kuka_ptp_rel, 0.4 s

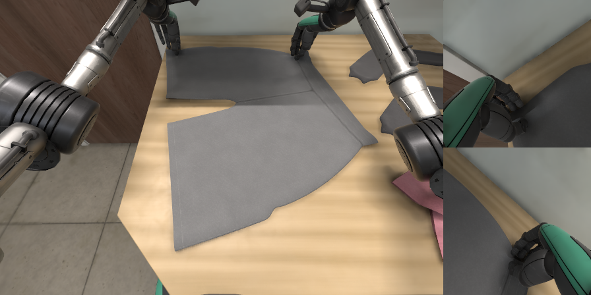R joints 78 27 -36 63 41 -70 9, 760 -249 815, 4 1 -100, 99 11 4, 11, tips 16 37 122, 21 62 125, 4 65 125, -12 62 122, -28 63 109. L joints 87 10 -40 45 25 -68 26, 799 157 817, 4 0 -100, -100 -9 -4, 21, tips 15 -29 124, 21 -64 125, 4 -65 125, -12 -64 122, -28 -65 109. Torso joints 123. Base. Head 0 42. Camera 205 0 1137, 52 0 -86, 0 -100 0

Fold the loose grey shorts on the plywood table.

R: PTP_REL {A1 -0.05, A2 0.06, A3 0.02, A4 0.14, A5 0.01, A6 -0.04, A7 0.04}
R: GRIP(0.0)
R: SET_thumb({thumb_x 0.9, thumb_y 8.9, thumb_z -2.9})
R: SET_index({index_x 0.0, index_y -5.4, index_z -2.0})
R: SET_middle({middle_x 0.0, middle_y -3.5, middle_z -0.8})
R: SET_little({little_x -0.1, little_y -1.1, little_z 0.0})
L: PTP_REL {A1 -0.07, A2 0.07, A3 0.00, A4 0.22, A5 -0.02, A6 -0.09, A7 0.06}
L: GRIP(0.4)
L: SET_thumb({thumb_x 1.3, thumb_y -14.5, thumb_z -4.2})
L: SET_index({index_x 0.0, index_y 8.1, index_z -1.8})
L: SET_middle({middle_x 0.0, middle_y 5.5, middle_z -1.5})
L: SET_ring({ring_x 0.0, ring_y 1.8, ring_z 0.1})
L: SET_little({little_x 0.9, little_y 2.2, little_z 0.0})
